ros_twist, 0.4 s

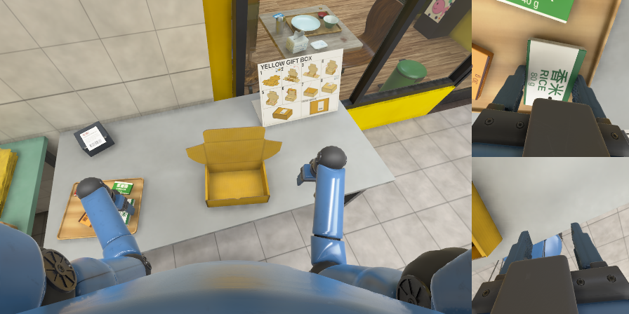R 457 -271 907, 14 0 -99, 0 -100 0, 60. L 369 456 802, 0 0 -100, -1 -100 0, 69. Base. Camera 98 1 1683, 51 0 -86, 1 -100 0

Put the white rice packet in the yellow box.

right_twist: {linear: {x: 0.000, y: 0.000, z: 0.000}, angular: {x: 0.00, y: 0.00, z: 0.00}}
right_gripper: {position: 0.060}
left_twist: {linear: {x: 0.034, y: -0.121, z: 0.105}, angular: {x: 0.00, y: 0.00, z: 0.02}}
left_gripper: {position: 0.066}
cmd_vel: {linear: {x: 0.000, y: 0.000}, angular: {z: 0.000}}
